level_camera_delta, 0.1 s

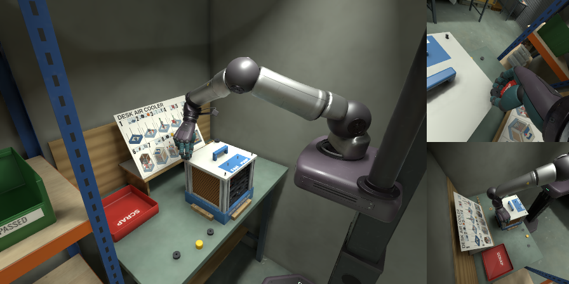R -100 484 827, 0 100 0, -34 0 -94, 20, tips 15 29 124, 24 63 125, 6 64 126, -10 43 55, -22 42 51. Base. Camera 735, 0 46 89, 100 -1 0

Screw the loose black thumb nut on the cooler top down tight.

R499499500500577501485t500515496i499494498m499490496r500500500l501500500 B500500500
